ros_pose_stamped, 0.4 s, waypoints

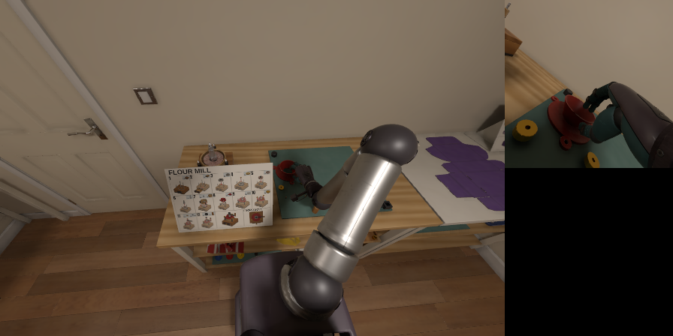R 554 -111 73, 64 9 -76, 75 15 65, 27, tips 15 26 124, 23 68 125, 7 68 125, -10 40 65, -21 39 59. Base. Camera 20 146 759, 65 -5 -76, -8 -100 0
pose: {position: {x: 0.5535, y: -0.1108, z: 0.0727}, orientation: {x: 0.599, y: 0.722, z: 0.256, w: 0.232}}
gripper: {position: 0.0272}
thumb: {thumb_x: 0.0151, thumb_y: 0.0257, thumb_z: 0.1239}
index: {index_x: 0.0233, index_y: 0.0678, index_z: 0.1252}
middle: {middle_x: 0.0068, middle_y: 0.0679, middle_z: 0.1254}
ring: {ring_x: -0.0097, ring_y: 0.0396, ring_z: 0.0651}
little: {little_x: -0.0212, little_y: 0.0387, little_z: 0.0592}
base: {forward: 0.0000, left: 0.0000, turn_left: 0.000}

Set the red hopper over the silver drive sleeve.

pose: {position: {x: 0.5695, y: -0.1138, z: 0.1040}, orientation: {x: 0.657, y: 0.714, z: 0.190, w: 0.148}}
gripper: {position: 0.0274}
thumb: {thumb_x: 0.0151, thumb_y: 0.0258, thumb_z: 0.1239}
index: {index_x: 0.0238, index_y: 0.0682, index_z: 0.1252}
middle: {middle_x: 0.0068, middle_y: 0.0678, middle_z: 0.1254}
ring: {ring_x: -0.0098, ring_y: 0.0396, ring_z: 0.0653}
little: {little_x: -0.0209, little_y: 0.0387, little_z: 0.0593}
base: {forward: 0.0000, left: -0.0001, turn_left: 0.000}
